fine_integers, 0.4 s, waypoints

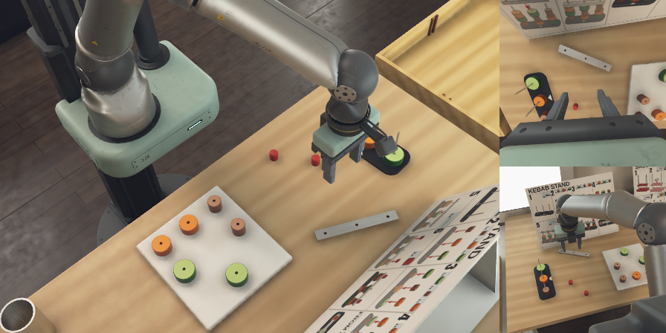R 528 184 946, 0 0 -100, 0 -100 0, 55. Camera 905 -278 1781, -48 33 -81, 65 76 -7
52768,18388,94569,-31387,-48,-73,5514

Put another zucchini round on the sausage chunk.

52373,3523,93465,-31411,-55,-38,6134
